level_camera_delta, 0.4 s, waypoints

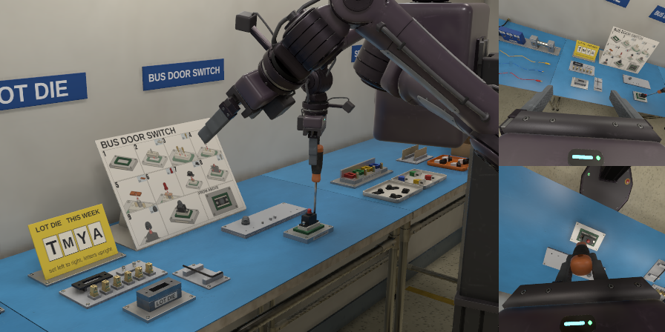R 172 403 1561, 0 100 1, -23 1 -97, 31. L -29 182 941, -55 64 53, 59 -16 79, 110. Base. Camera 1510, 0 26 97, 100 0 0

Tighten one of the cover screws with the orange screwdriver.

R502496497500415500490 L500500500500500500500 B500500500
